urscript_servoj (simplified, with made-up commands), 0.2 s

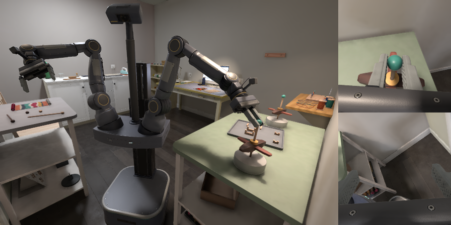R joints 25 -19 -8 104 36 83 117, 331 -292 320, 50 66 -57, 52 -75 -42, 110. L joints 63 -3 -7 104 56 26 100, 298 660 202, 63 49 -60, 61 -79 0, 20. Torso joints 434. Base. Camera 903 418 444, -92 -18 -35, -19 98 1
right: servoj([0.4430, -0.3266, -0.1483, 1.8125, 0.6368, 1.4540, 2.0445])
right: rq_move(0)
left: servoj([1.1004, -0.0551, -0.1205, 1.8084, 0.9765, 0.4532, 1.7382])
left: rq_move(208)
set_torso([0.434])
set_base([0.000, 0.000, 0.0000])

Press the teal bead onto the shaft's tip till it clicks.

right: servoj([0.4425, -0.3273, -0.1457, 1.8103, 0.6363, 1.4543, 2.0484])
left: servoj([1.1006, -0.0407, -0.1201, 1.8099, 0.9654, 0.4504, 1.7456])
left: rq_move(255)
set_base([0.000, 0.000, -0.0003])
